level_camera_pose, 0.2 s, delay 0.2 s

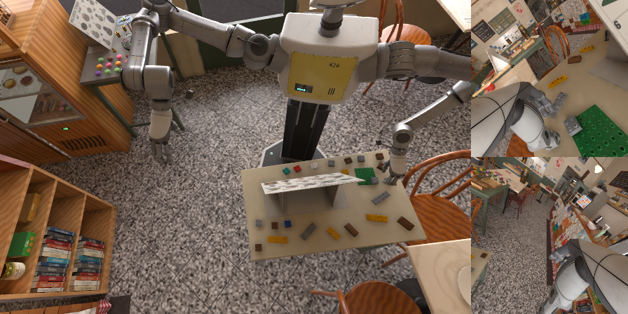R -292 712 423, 0 100 0, -26 0 -96, 104, tips 9 -10 133, 25 112 135, 6 113 135, -11 113 131. L 612 1186 468, 0 100 0, 0 0 100, 39, tips 14 -23 134, 25 -78 135, 7 -79 135, -11 -44 71. Base. Camera 1268, -10 88 46, 99 11 0
R427678356500600500474500404104t500500500i500500500m500500500r500500500 L653797367500600500500500600039t500500500i500500500m500500500r500500500 B500500500

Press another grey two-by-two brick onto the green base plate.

L664799367500600500501500600040r500500501
